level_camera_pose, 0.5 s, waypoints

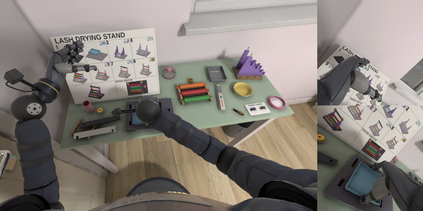R -58 575 335, 0 100 1, -9 -1 100, 90, tips 15 -6 124, 24 99 126, 7 99 125, -10 42 56, -22 41 51. L -241 316 403, 81 9 58, 56 18 -81, 96, tips 15 12 123, 21 -106 124, 4 -106 125, -13 -107 122, -28 -104 102. Base. Head -3 57. Camera 605, 0 84 55, 100 0 0
R486644334500600501491499600090t500500500i500500500m500500500r500500500l500500500 L440579351581509558556518419096t500500500i500500500m500500500r500500500l500500500 B500500500 E500500

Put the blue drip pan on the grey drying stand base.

R486643334499600500491500600075t502518503i499491501m500491501l501500501
